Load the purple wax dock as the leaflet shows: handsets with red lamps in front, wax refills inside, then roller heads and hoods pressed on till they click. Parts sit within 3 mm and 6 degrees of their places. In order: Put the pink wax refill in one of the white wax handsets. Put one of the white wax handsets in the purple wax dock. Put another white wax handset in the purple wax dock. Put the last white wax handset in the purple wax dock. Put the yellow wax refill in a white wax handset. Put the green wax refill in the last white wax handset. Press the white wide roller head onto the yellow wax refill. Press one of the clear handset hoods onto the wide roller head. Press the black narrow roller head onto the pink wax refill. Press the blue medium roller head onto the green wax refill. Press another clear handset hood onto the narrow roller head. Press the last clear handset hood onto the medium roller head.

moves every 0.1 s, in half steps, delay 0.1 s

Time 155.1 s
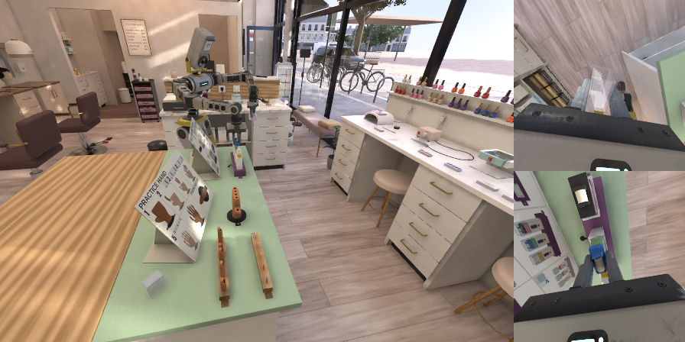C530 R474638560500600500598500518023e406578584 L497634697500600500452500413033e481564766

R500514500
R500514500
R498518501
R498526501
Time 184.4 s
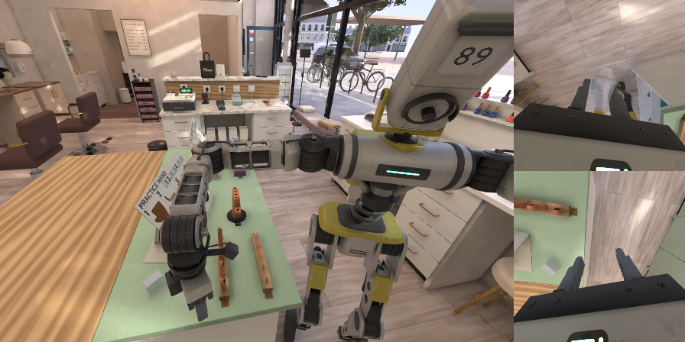C530 R469630318500600499555499416058e469574388 L614634270500600500406500533033e679564298

R385560588501476502500
R384566586500476500500
R384568586500476500500
R390566581500476500500
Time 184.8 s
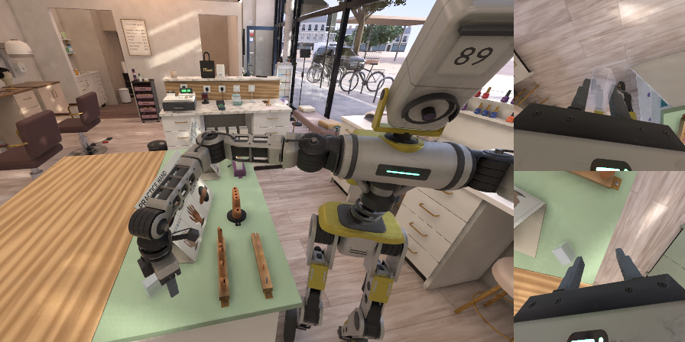C530 R444643336501600500568500427058e470571400 L614634270500600500406500533033e679564298

R403562572501478502500
R426554555500484503500
R451544538498490501500
R475532520500494500500
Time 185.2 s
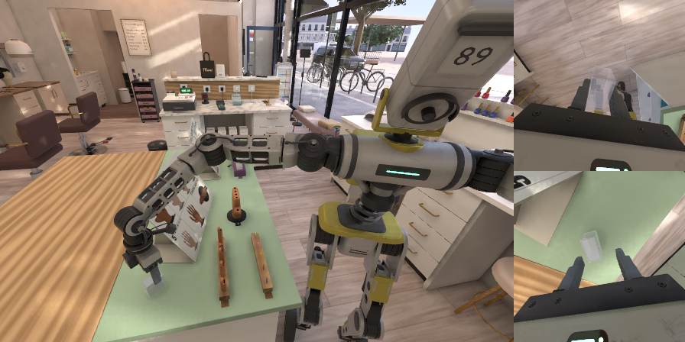C530 R425655350500600500578500437058e470572400 L614634270500600500406500533033e679564298

R491520505
hold
hold
hold
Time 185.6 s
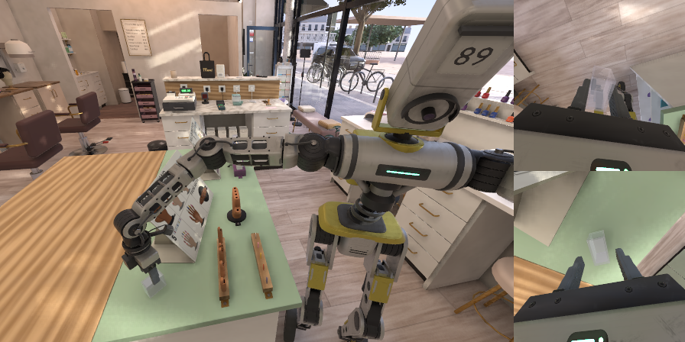C530 R423659352500600500579500438058e470574398 L614634270500600500406500533033e679564298

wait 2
R500510500
R501520502
R501532502
R501540502
